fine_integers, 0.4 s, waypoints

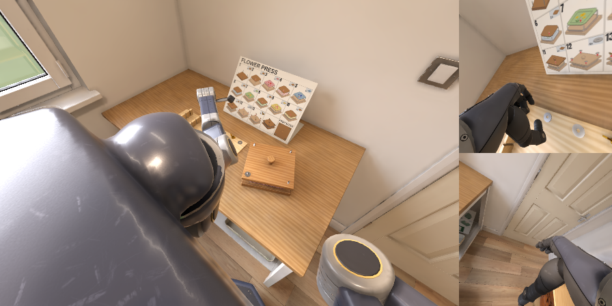R 421 -256 1054, 0 0 -100, 100 0 0, 96, tips 15 -12 123, 21 106 124, 4 106 125, -13 107 122, -28 104 102. L 407 760 866, 0 0 -100, -44 -90 0, 21, tips 17 -22 106, 17 -72 107, 6 -44 74, -10 -40 66, -22 -39 59. Base. Head 58 50. Camera 74 68 1507, 34 54 -77, 85 -53 0
42064,-25629,105399,-22205,-22209,38,9600,1494,-1202,12307,2112,10564,12424,394,10632,12533,-1255,10667,12163,-2815,10435,10223,40667,76012,86566,30561,-7087,28,2056,1673,-2210,10626,1696,-7154,10738,627,-4379,7419,-1026,-4043,6594,-2180,-3892,5941,0,0,0,10097,8731

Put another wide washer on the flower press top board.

42079,-25603,105401,-22206,-22212,18,9600,1492,-1200,12307,2112,10562,12425,393,10631,12533,-1256,10666,12164,-2816,10434,10224,40471,76252,80201,30593,-7083,51,2055,1668,-2205,10625,1698,-7158,10734,629,-4381,7350,-1034,-4027,6554,-2152,-3889,5951,3,-1,-1,10097,8731
